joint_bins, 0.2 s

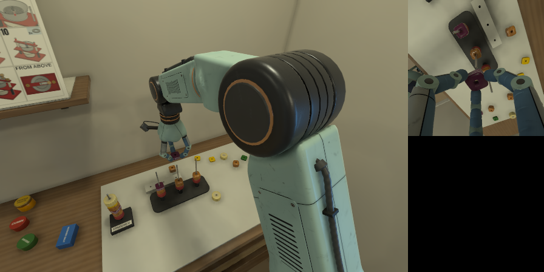R joints -8 19 89 -1 67 68, 507 66 254, 1 0 -100, 50 -87 0, 30, tips 0 -23 146, 19 11 146, -20 12 147. Torso joints 309. Base. Camera 47 172 695, 71 -35 -61, -44 -90 0

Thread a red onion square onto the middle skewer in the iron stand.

128 134 137 128 113 128 27 128 128 128 128 128 128 128 128 128 128 128 128 128
